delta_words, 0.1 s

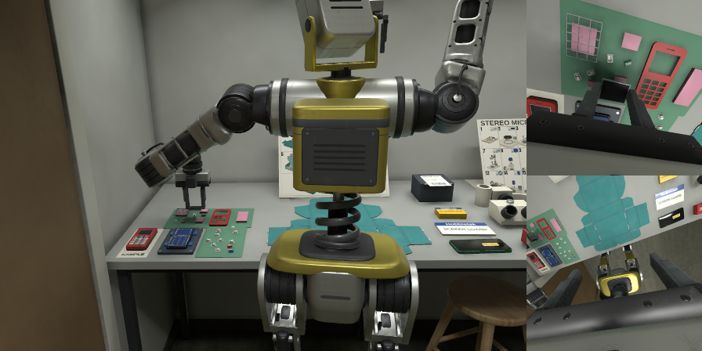R 257 34 1181, 0 100 0, 99 0 -17, 110. L -246 530 1325, 0 100 0, 100 0 -4, 43. Base. Camera 589, -1 31 95, 100 3 0

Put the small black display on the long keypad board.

R right 0 tipaway 0 L left 11 down 1 near 54 tipnear 1 close 3 B500500500
